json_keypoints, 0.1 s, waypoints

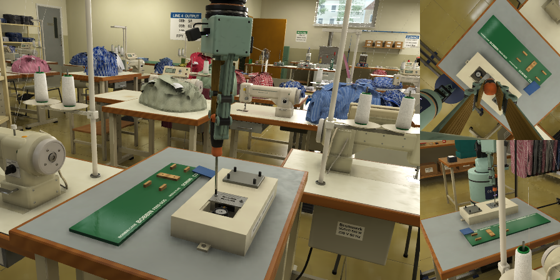R 636 -216 228, 0 0 -100, 59 -81 0, 32. Base. Camera 377 505 417, 35 -90 -28, -93 -38 5
{"arm": {"points": [635.4, -215.8, 348.5, 620.4, -194.8, 228.4, 650.9, -236.9, 228.5]}, "base": [0.0, 0.0, 0.000]}

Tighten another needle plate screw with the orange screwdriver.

{"arm": {"points": [635.6, -216.1, 344.6, 630.8, -207.6, 224.6, 640.8, -225.0, 224.6]}, "base": [0.0, 0.2, 0.000]}
